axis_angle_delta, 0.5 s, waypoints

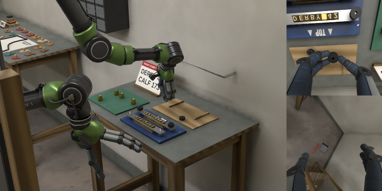R 362 -230 229, 67 -2 -74, 74 -2 67, 126, tips 0 -75 146, 12 74 147, -12 74 147. L 464 525 83, 1 0 -100, -55 83 0, 18, tips 0 17 145, 12 -19 146, -12 -17 146. Base. Camera 548 -1251 888, -10 91 -41, 100 9 -4

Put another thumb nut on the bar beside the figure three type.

right position: 0.0 0.0 0.0; rotation: 0.84 -0.53 0.11 0.1; index: 0.0 0.0 0.0; middle: 0.0 0.0 0.0
left position: -9.8 -4.1 0.5; rotation: 0.00 -0.16 0.99 61.1; gripper: 0.3; thumb: 0.0 -0.7 -0.3; index: 0.0 0.6 -0.2; middle: 0.0 0.6 -0.2
base: 0.0 0.0 0.0
